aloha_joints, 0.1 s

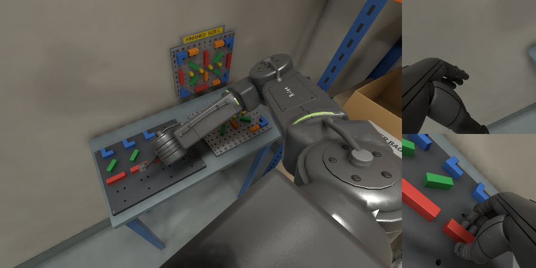R joints 72 45 -109 120 24 -74 101, 458 -148 911, 0 0 -100, 99 -14 0, 17, tips 12 24 104, 20 54 105, 5 53 105, -8 33 55, -18 33 50. L joints 144 61 -129 129 81 -66 67, 460 221 1208, 0 0 -100, -100 0 0, 81, tips 13 10 103, 18 -89 104, 3 -90 105, -11 -90 102, -24 -88 86. Torso joints 819. Base. Head -38 53. Camera 112 -46 1481, 47 -38 -80, -62 -78 0
[2.508, 1.059, -2.243, 2.253, 1.413, -1.160, 1.178, 1.00, 0.013, 0.010, 0.103, 0.018, -0.089, 0.104, 0.003, -0.090, 0.105, -0.011, -0.090, 0.102, -0.024, -0.088, 0.086, 1.262, 0.792, -1.894, 2.089, 0.412, -1.295, 1.771, 0.22, 0.012, 0.024, 0.104, 0.020, 0.054, 0.105, 0.005, 0.053, 0.105, -0.008, 0.033, 0.055, -0.018, 0.033, 0.050, 0.819, 0.000, 0.000, 0.000, -0.672, 0.924]

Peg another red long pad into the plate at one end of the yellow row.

[2.508, 1.059, -2.243, 2.253, 1.413, -1.160, 1.178, 1.00, 0.013, 0.010, 0.103, 0.018, -0.089, 0.104, 0.003, -0.090, 0.105, -0.011, -0.090, 0.102, -0.024, -0.088, 0.086, 1.259, 0.791, -1.894, 2.087, 0.409, -1.294, 1.773, 0.14, 0.012, 0.026, 0.104, 0.020, 0.050, 0.105, 0.005, 0.049, 0.105, -0.008, 0.033, 0.056, -0.018, 0.033, 0.049, 0.819, 0.000, 0.000, 0.000, -0.672, 0.924]
